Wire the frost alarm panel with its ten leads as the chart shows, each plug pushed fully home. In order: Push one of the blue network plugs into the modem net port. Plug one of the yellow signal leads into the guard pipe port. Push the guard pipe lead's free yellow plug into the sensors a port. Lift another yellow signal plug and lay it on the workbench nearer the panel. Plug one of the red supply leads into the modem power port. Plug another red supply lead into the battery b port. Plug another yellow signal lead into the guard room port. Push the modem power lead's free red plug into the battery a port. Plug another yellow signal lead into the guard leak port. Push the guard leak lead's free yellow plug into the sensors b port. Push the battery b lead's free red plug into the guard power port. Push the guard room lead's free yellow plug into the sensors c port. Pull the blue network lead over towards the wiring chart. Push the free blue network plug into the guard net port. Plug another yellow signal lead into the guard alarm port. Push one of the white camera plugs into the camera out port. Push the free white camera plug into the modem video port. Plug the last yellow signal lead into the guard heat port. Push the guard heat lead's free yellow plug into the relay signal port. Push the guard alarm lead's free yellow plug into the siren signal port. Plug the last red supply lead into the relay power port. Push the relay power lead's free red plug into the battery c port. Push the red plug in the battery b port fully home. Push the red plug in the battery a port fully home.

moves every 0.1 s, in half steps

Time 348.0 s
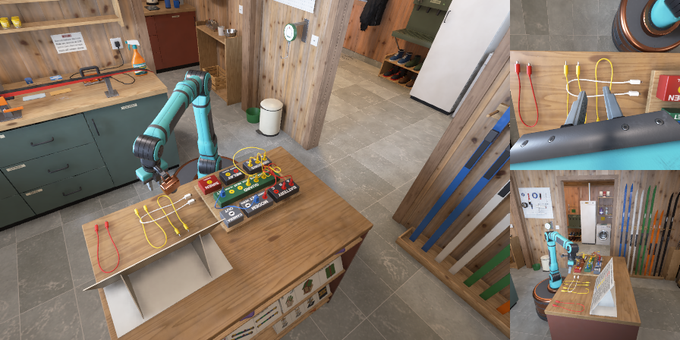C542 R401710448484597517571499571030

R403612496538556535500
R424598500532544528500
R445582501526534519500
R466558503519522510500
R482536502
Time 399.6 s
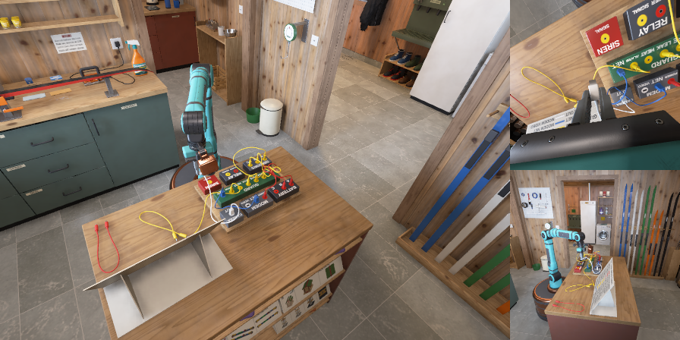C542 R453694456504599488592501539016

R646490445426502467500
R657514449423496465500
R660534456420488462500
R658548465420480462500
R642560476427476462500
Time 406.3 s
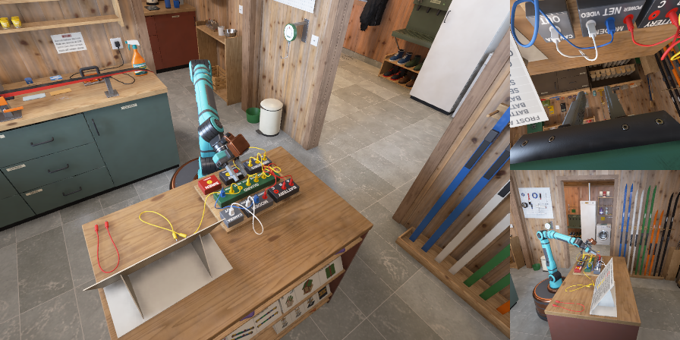C542 R493688445558555440572500569035

R407442448502462502500
R385476440500460500500
R368502438500458498500
R362524435500456498500
R364544437500456498500
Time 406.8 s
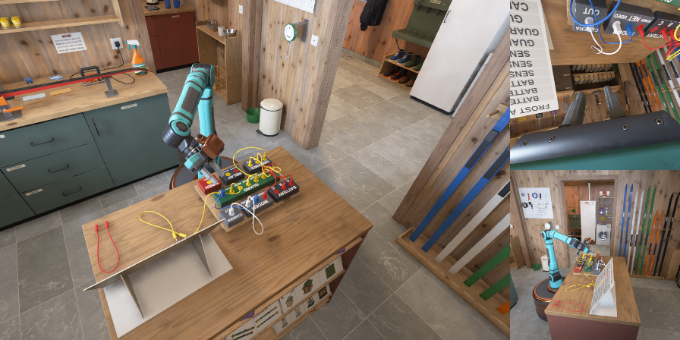C542 R473681435570557457552500585035

R373564439497454496500
R383584441499454496500
R396604442500450498500
R407618446500450498500
R420626451500452498500
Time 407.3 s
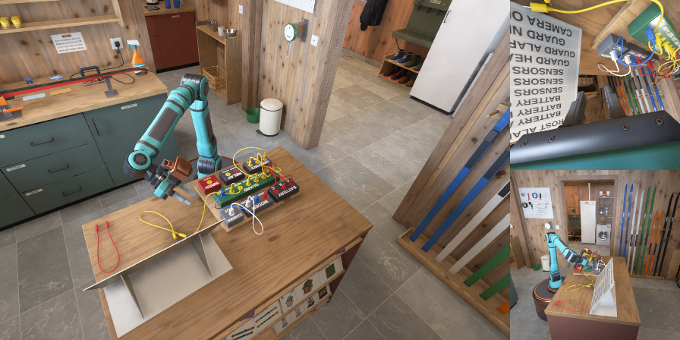C542 R447699421582555484518501598035

R430624458500456498500
R446610466500464500500
R460590476500472500500
R477562487
R489538494500490500500
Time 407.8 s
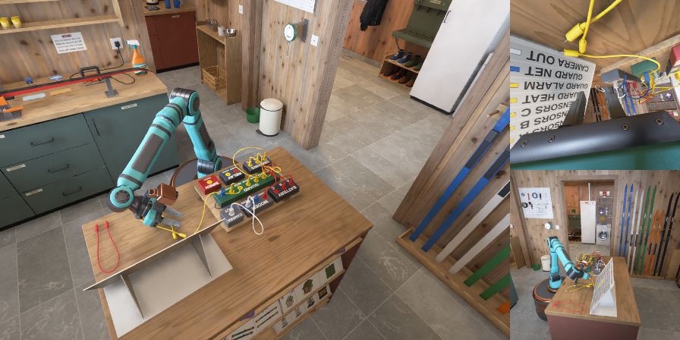C542 R435720414584554504494501600035

R496520499
R500510500
hold
hold
R500498502
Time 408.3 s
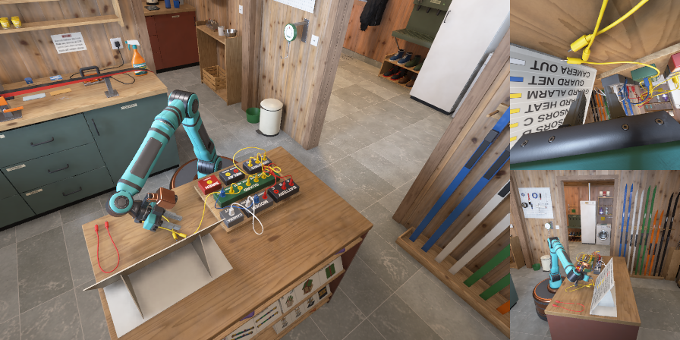C542 R434723413584554506492501600035

R500498502
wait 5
R502496502
hold
hold
R504508501500508500497
R506522501500516502500
R510544500502532502500
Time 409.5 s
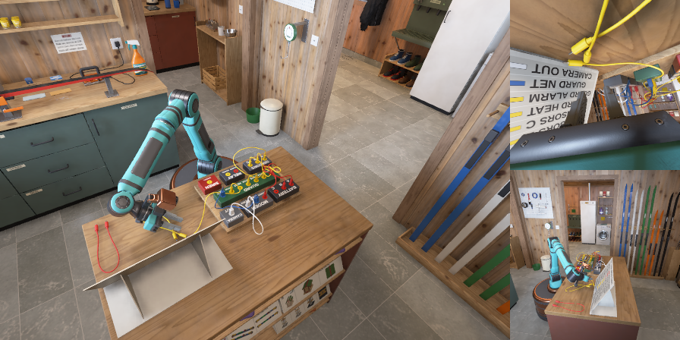C542 R435725413584554502497500600032

R512562499502542502500
R510572500500542500500
R508572498500534500500
R504558501498522500500
R502544500
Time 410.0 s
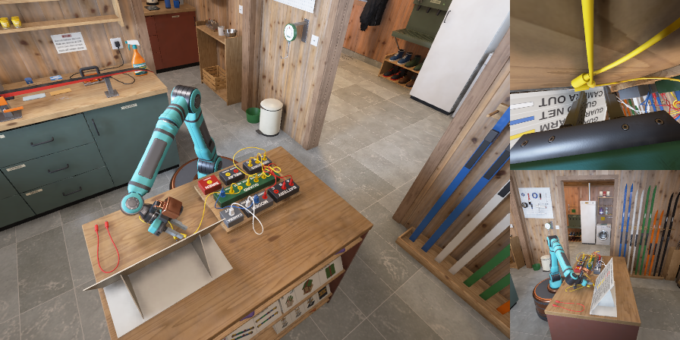C542 R437738412582554483520500598032

R502526502
R502514502500502502468
hold
hold
R500498502500500500500
R500496502
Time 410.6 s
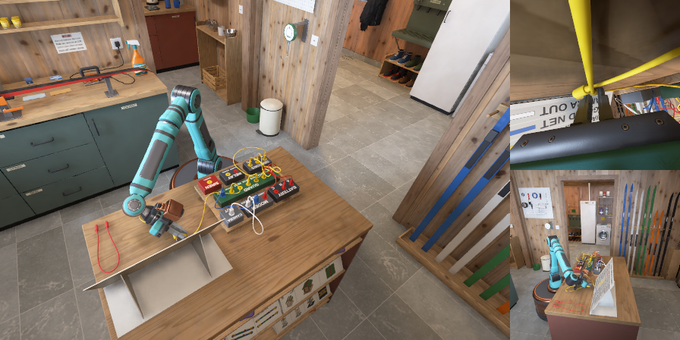C542 R437742412582555481522500597011

R500488502
R500476502
R503456504
R503442504
R503440504
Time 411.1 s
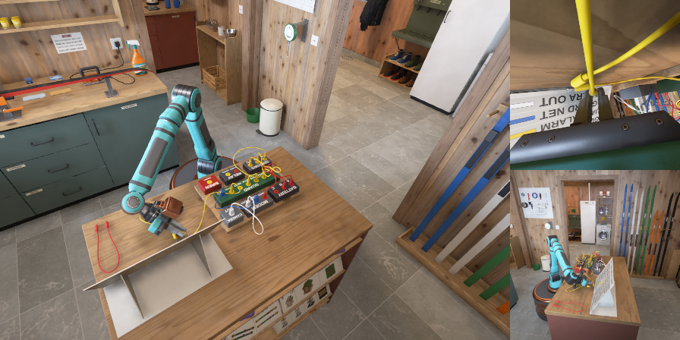C542 R437737412582554482522500598011

R500450502
R500470502
hold
hold
hold
R502502502
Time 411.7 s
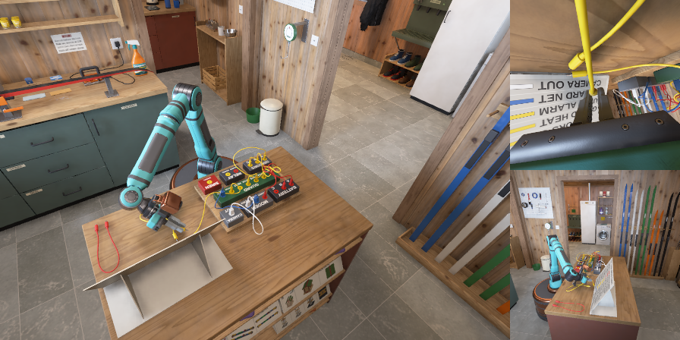C542 R437731412582554482522500598011

R502508502
R502522502
R500532502
R500540502
R500542502
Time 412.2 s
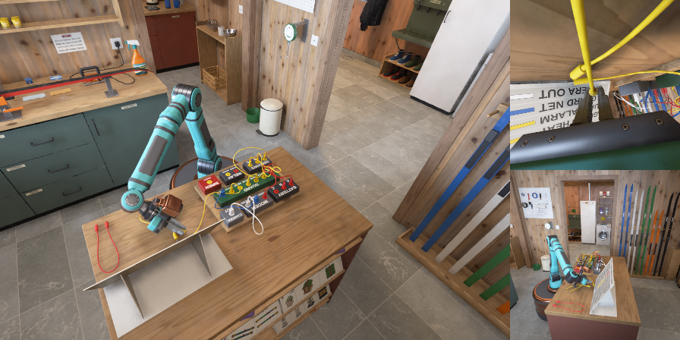C542 R437736412582554482522500598011

R500536502
R501526504498500500520
R501514504
hold
R502500502
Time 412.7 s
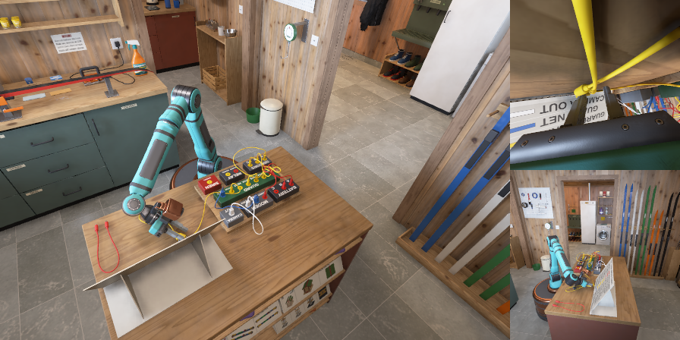C542 R437741412582554481522500598031

R502496502
R502488502
R500474502
R500454502
R500436502
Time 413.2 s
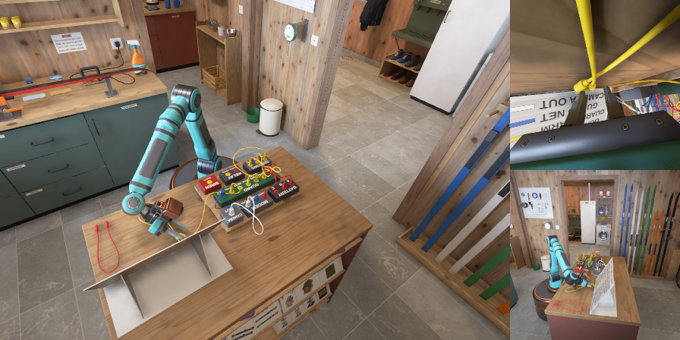C542 R437738412582554481522500598031

R502422502
R502420502
R503434504
R500454502
R500472502
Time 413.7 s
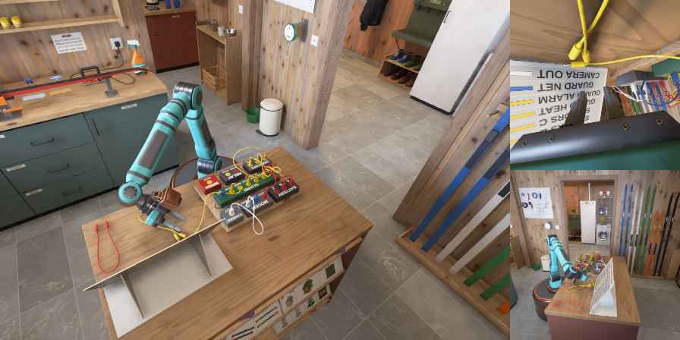C542 R437725412582554481522500598031

R500484502500500500500
R502490502
hold
hold
hold
R501490504
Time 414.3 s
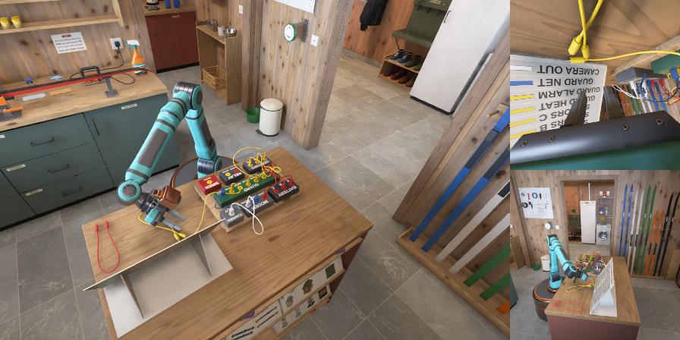C542 R437723412582554481522500598031

R501484504
R500480502
R500482502500502500500
R500486500500504500500
hold
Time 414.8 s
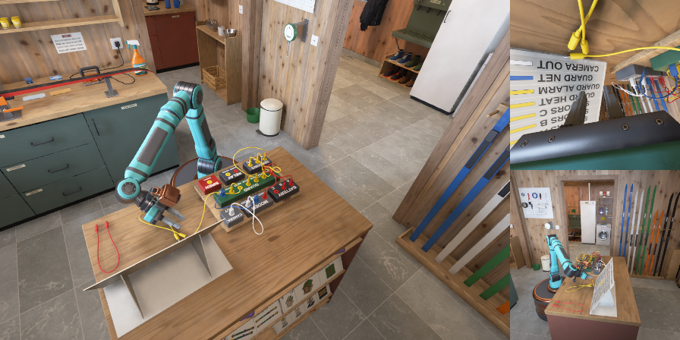C542 R436720412582554481523500597031

R500502500500504500500
R500510500500504500500
R500514500500504500500
R500510502500504500500
R500506502
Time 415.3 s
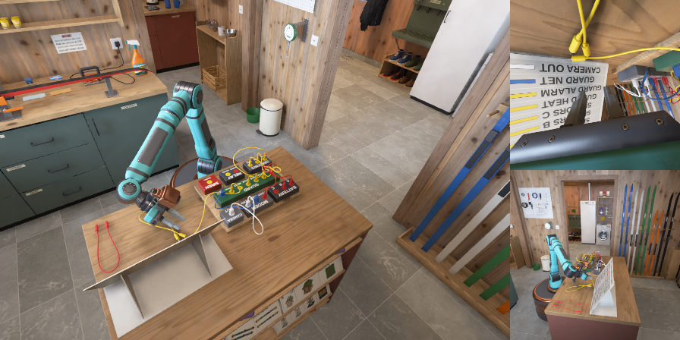C542 R436722412581554479526500597031

hold
hold
hold
hold
R502492502
R502486502
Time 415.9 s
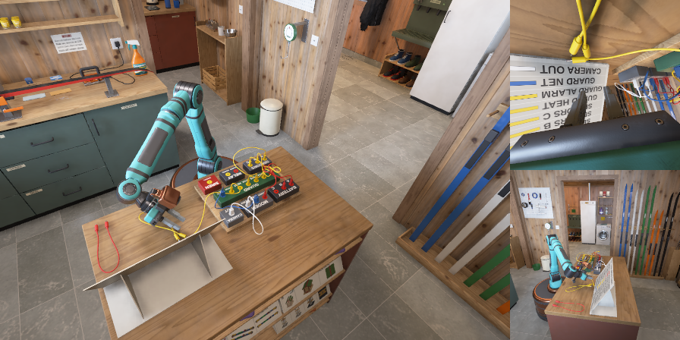C542 R436722411581554478526500597031

R502478502500504502500
R502472500501512506500
R500470498502526512500
R499474494506540517500
R498486492511556524500
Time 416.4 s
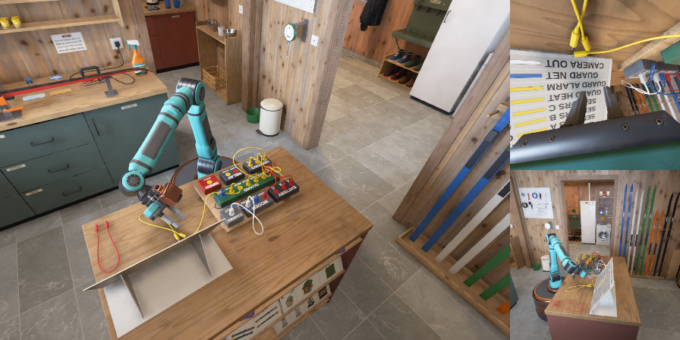C542 R436718411573560468540500592031

R496496491516570529500
R494506491523582532500
R492510493527588531500
R491512496529588529500
R491512498530586524500
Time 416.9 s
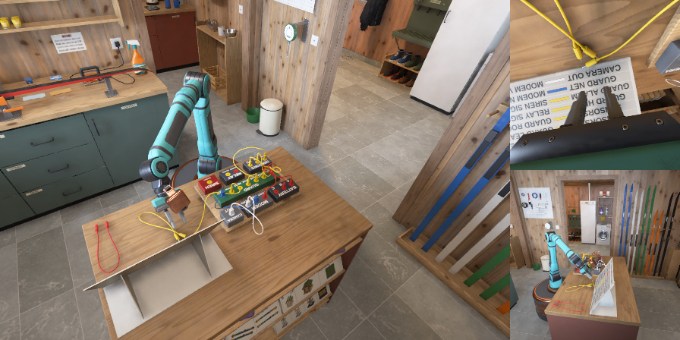C542 R435720409535580451583498556031

R492510500530586518500
R492506502530588514500
R491504504528592508500
R491502506526596505500
R491502506525600501500
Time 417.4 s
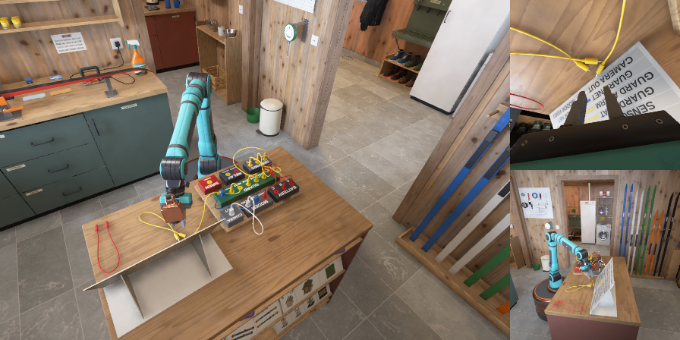C542 R433722409499591458600499495031

R491502508524602497500
R493500508522602495500
R494500509521602492500
R496500511520604490500
R498500511518604486500
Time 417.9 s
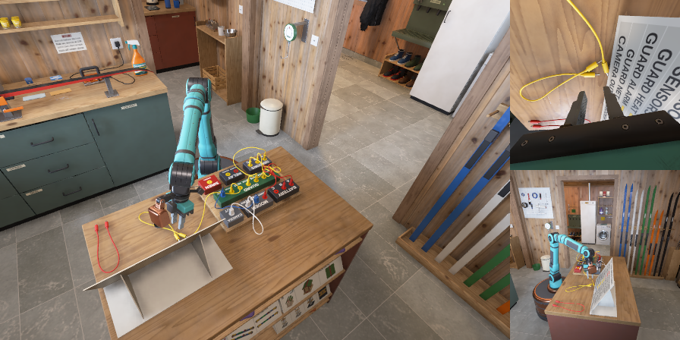C542 R432722410483596478577499436031

R504502509515604483500
R506502509512602481500
R510502508510602479500
R511502506506600478500
R515508503504598479500
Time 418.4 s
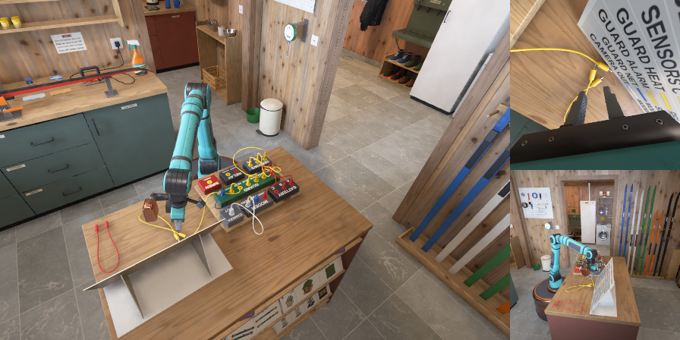C542 R433723412489599498507499400031

R515512501500590482500
R513518501499578484500
R510522500498560488500
R508520500498544490500
R506516501499526494500
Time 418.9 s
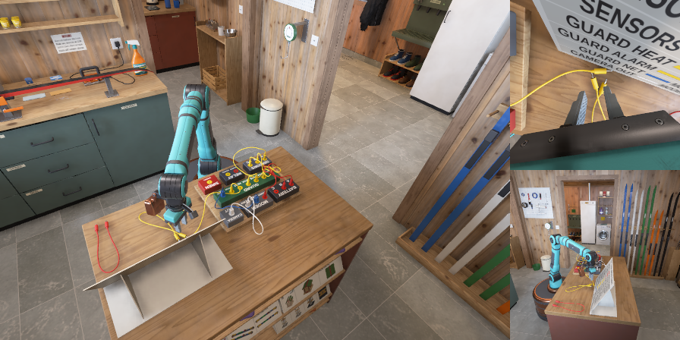C542 R435727411499600500462500407031

R502512502
R502508502
hold
R500502502
hold
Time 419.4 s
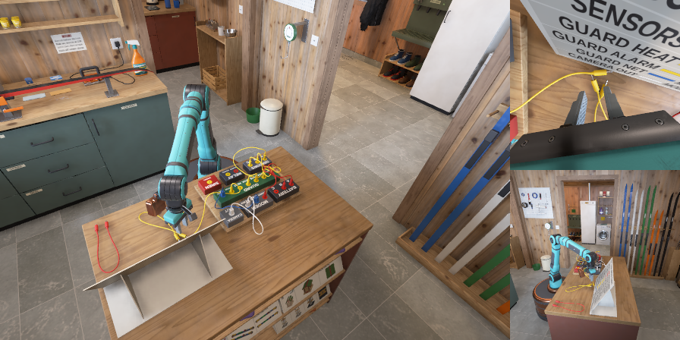C542 R436729411500600500457500410031

hold
hold
R501504504500492500500
R497514505500480500500
R493530508500462500500
R491544508500450500500
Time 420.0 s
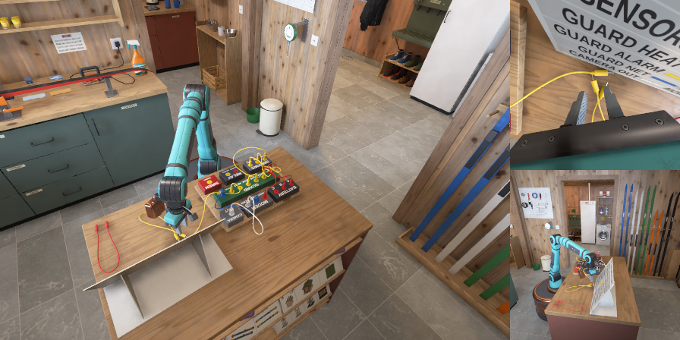C542 R435731412500600500466500406031

R492552510500452500500
R493552508500464500500
R497542505498478500500
R499532504
R500518502
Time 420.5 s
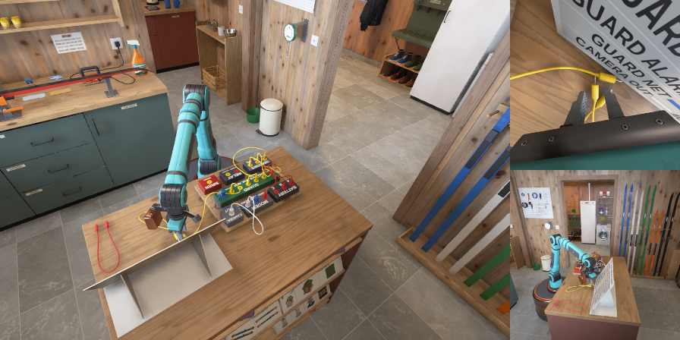C542 R434741413500600500489500401031

R500510502500500500469
hold
hold
hold
hold
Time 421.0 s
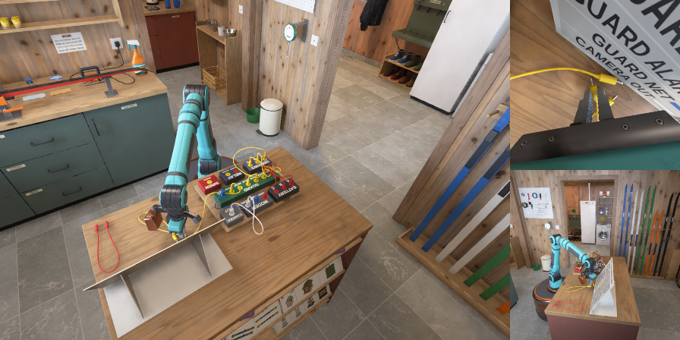C542 R434742412500600500490500401011

R501498504
R501492504
R501484504
R501474504
R500478502
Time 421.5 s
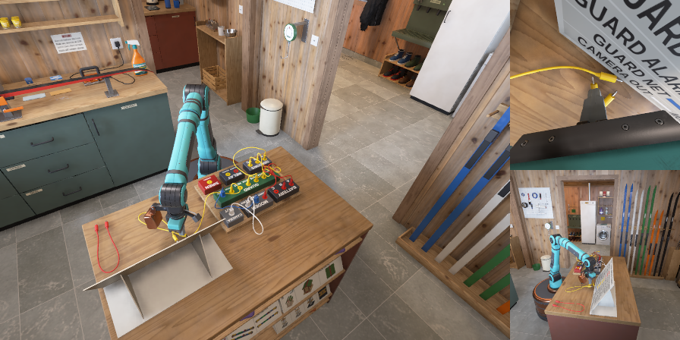C542 R434740413500600500490500401000

R500480500
hold
hold
hold
hold
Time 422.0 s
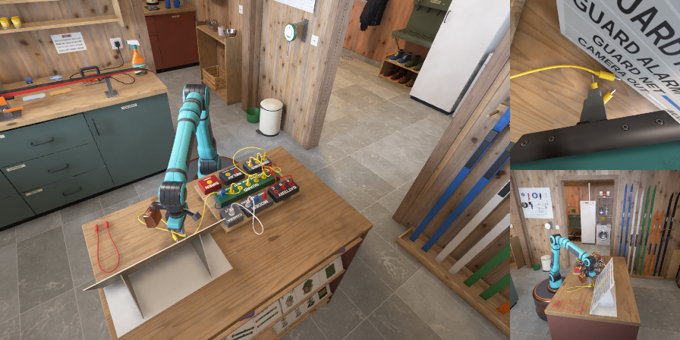C542 R434738413500600500490500401000

R500496502498498492527
R500496502498498482500
R499492504497496466500
R499490504496494452500
R499488504494492442500
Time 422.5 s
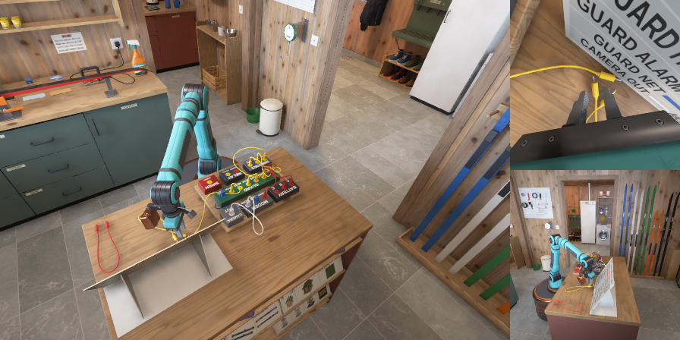C542 R434738413515599499492500400027

R499486504495492440500
R499486504496494450500
R499488504496496464500
R501492504497498478500
R503496504499498488500
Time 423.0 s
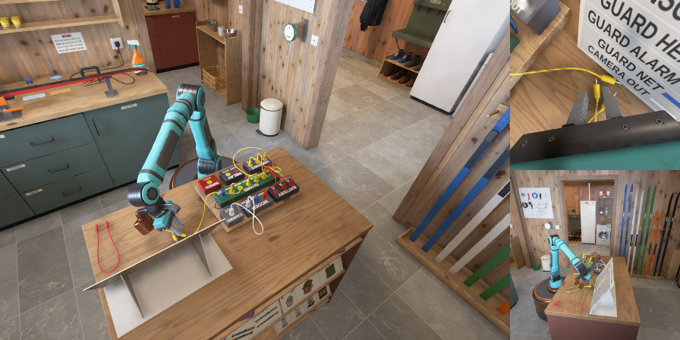C542 R433736413546589498496500400027

hold
R500498502
hold
hold
hold
R502504502
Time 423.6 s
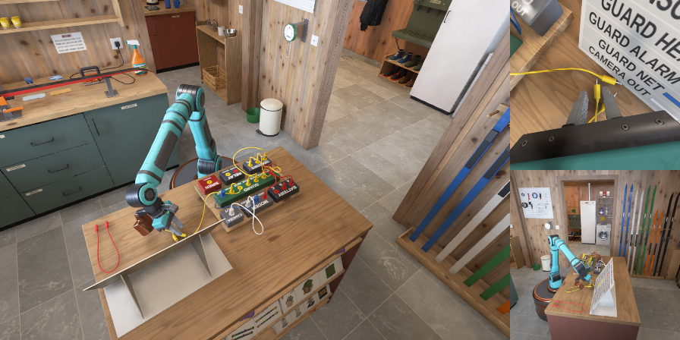C542 R433736413548588498496500400027

R502512502
R502524502500500498500
R500530502
R501530504
R500522502
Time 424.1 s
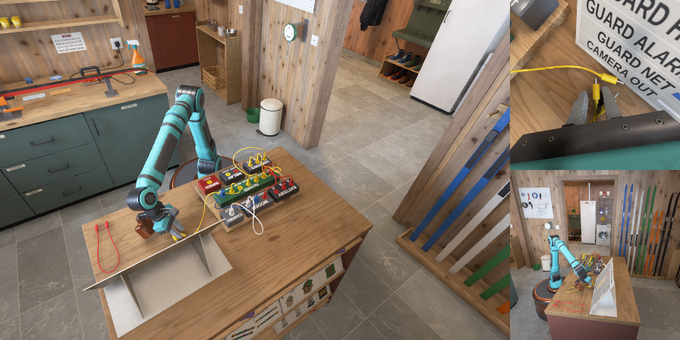C542 R433741413549587498496500400027

R502512502
R502506502
hold
hold
hold
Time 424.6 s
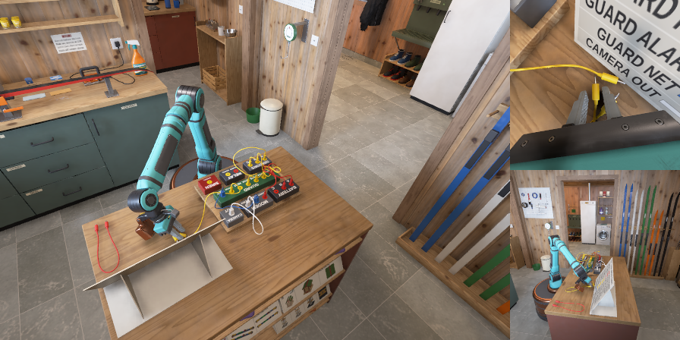C542 R433743413549587498496500400027

R500496502500500500473
hold
hold
hold
R500492502
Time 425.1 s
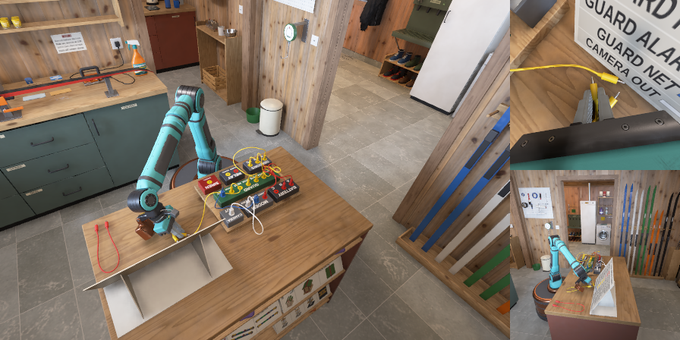C542 R433742413549587498496500400012

R501482504
R501466504
R503448504
R502440502
R502444502
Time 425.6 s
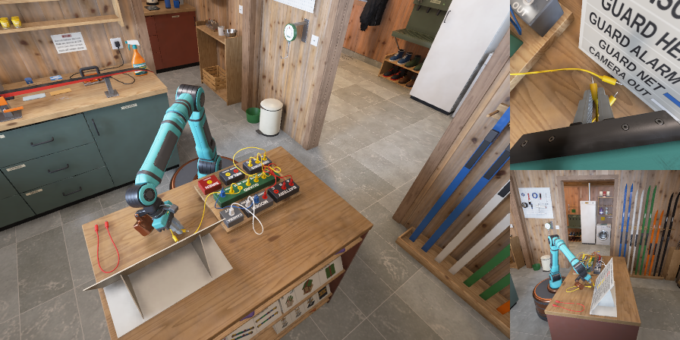C542 R433735413549587498496500400012

R500462502
R500478502
hold
hold
hold
R503492504500500502500
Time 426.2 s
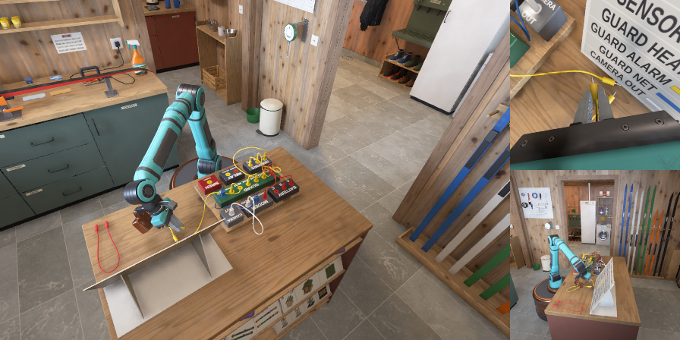C542 R433731413549587498496500400012

R504484507499496504500
R510470516500488510500
R514456528499478516500
R522440544498464527500
R528428557495450536500
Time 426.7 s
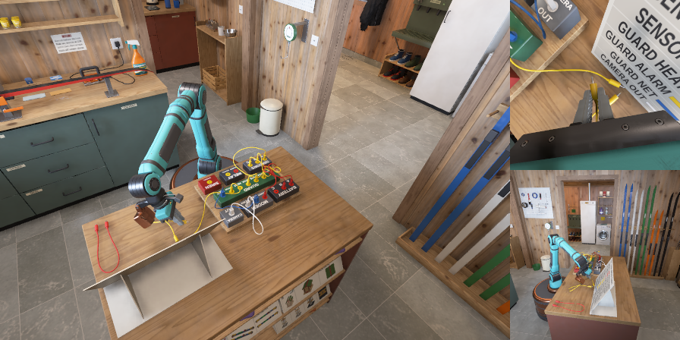C542 R435724418539592504510500401012

R538416572489436545500
R544410581484428552500
R551408585479422554500
R557410588474418550500
R566416590469416545500
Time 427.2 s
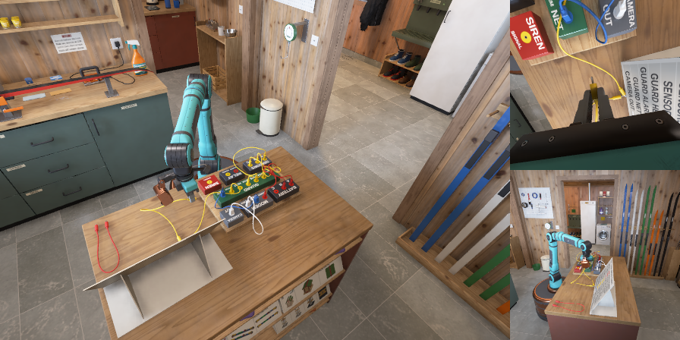C542 R444709432506600503554499416012

R574420591464414540500
R583422591458414533500
R588426590457414528500
R592434589453414520500
R593446585450414517500
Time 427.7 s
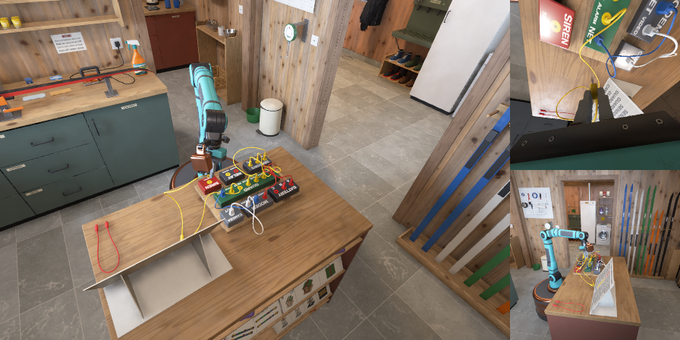C542 R460693450488595472593500463012

R592468579447414509500
R590492569446416503500
R588526559443418494500
R584552550442420488500
R574568542448430484500
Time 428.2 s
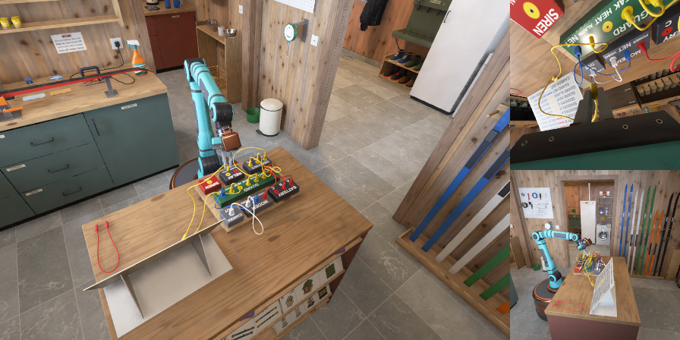C542 R481695465518574436596500527012

R560570534455440483500
R551572528463450481500
R542572524470458482500
R533574520476466483500
R523570513481476486500
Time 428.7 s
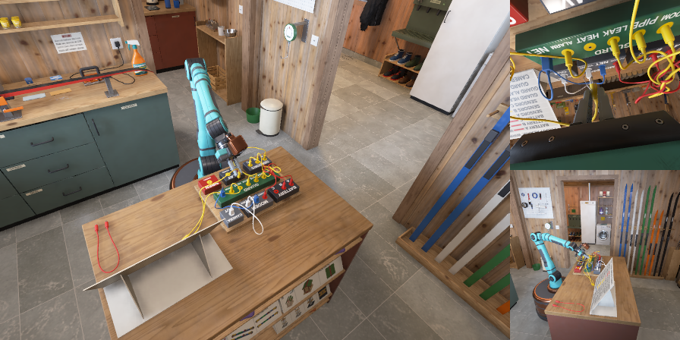C542 R491710470548554431582500557012

R514566509488484490500
R508552507493490495500
R503536504
R500518502
R498510502
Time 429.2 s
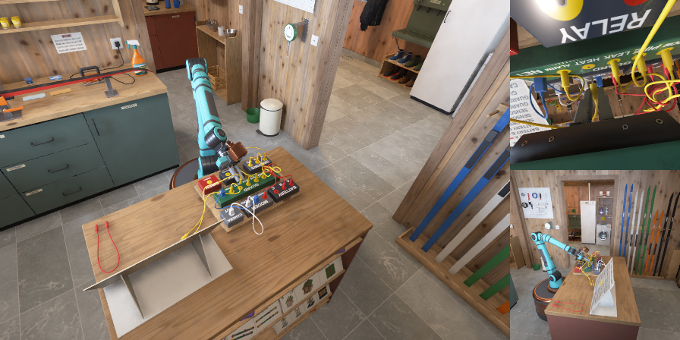C542 R492718471553550432579501562012

R498504502
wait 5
R498498502
hold
hold
R498500500
R496504499
R496508499
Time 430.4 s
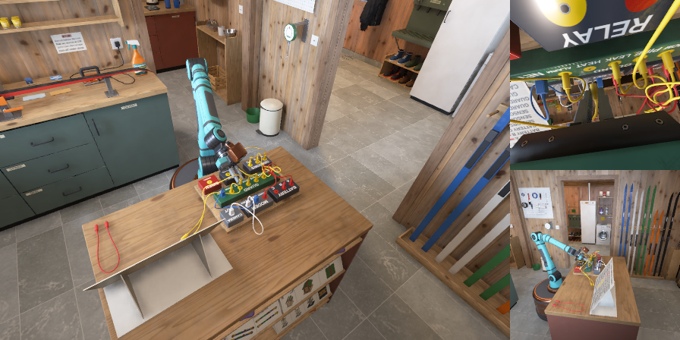C542 R492719471553550432579500562012

R496512501502500498500
R498512500
R498512502
R500512502500500500500
R498514502
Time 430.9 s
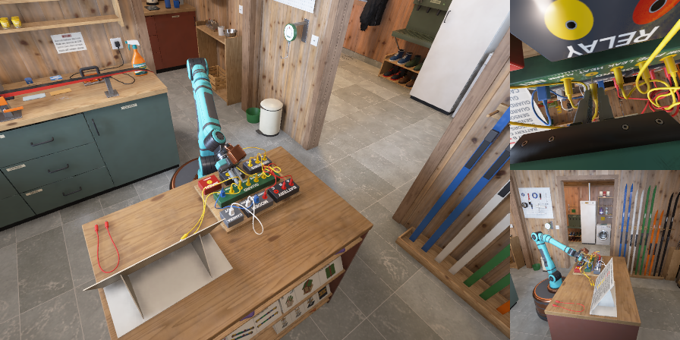C542 R491722471554550432579499562012

R498514502
R498514502
R498516502
R498518500
R498518500
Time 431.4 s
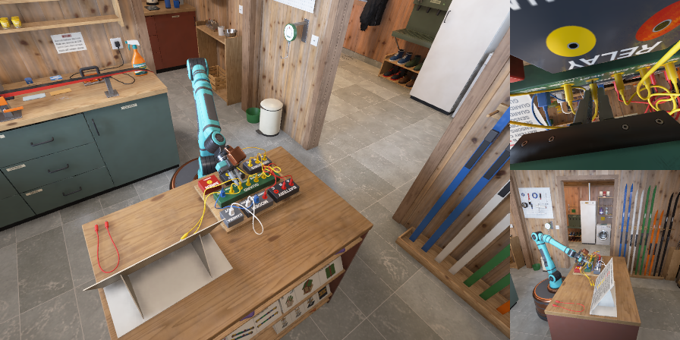C542 R491724471554549432578499562012

R498516500
R498520500
R498522500
R498520500
hold
